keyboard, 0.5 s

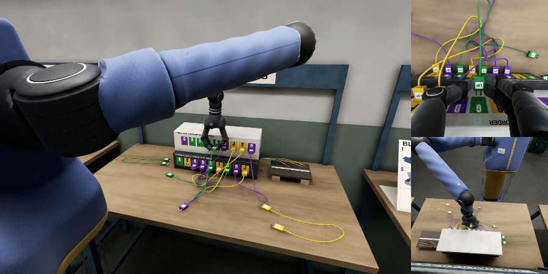R 37 488 1060, -2 100 5, -95 -4 31, 19, tips 0 -22 176, 15 19 178, -15 20 177. Base. Camera 667, -1 38 92, 100 2 0

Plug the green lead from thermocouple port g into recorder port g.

> d1 f8 w7 x15
